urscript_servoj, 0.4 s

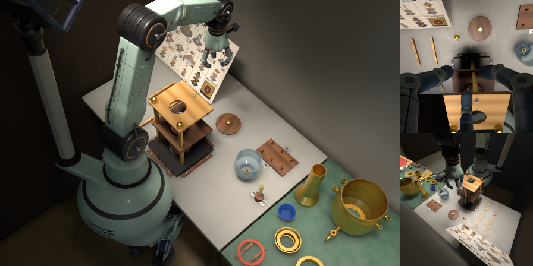R joints 15 11 101 2 61 130, 437 -111 1100, 1 1 -100, -83 -56 -1, 42, tips 0 -29 147, 25 14 146, -24 15 146. Torso joints 290. Base. Camera -583 -529 2256, 51 24 -83, 43 -90 1
servoj([0.2573, 0.1846, 1.7658, 0.0435, 1.0706, 2.2747])
rq_move(180)
set_thumb([0.000, -0.029, 0.147])
set_index([0.025, 0.014, 0.146])
set_middle([-0.024, 0.015, 0.146])
set_torso([0.290])
set_base([0.000, 0.000, 0.0000])

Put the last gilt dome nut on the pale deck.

servoj([0.2396, 0.2484, 1.8190, 0.0450, 0.9562, 1.8812])
rq_move(156)
set_thumb([0.000, -0.036, 0.147])
set_index([0.030, 0.017, 0.147])
set_middle([-0.031, 0.018, 0.147])
